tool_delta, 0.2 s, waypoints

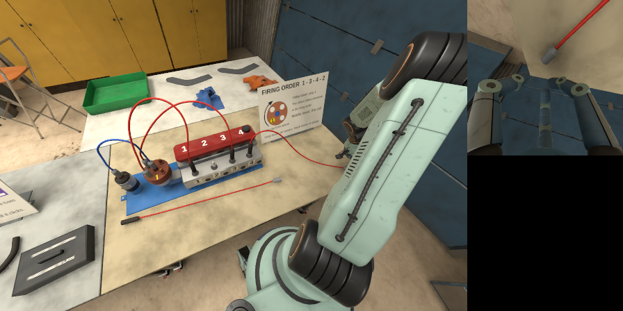R 581 610 411, 51 86 -5, 10 0 99, 26, tips 0 -36 146, 12 6 147, -11 7 147. Base. Head -20 55. Camera 697, 0 82 57, 100 0 0

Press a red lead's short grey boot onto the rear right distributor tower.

R500499500500500500499t500500500i500500500m500500500 B500500500
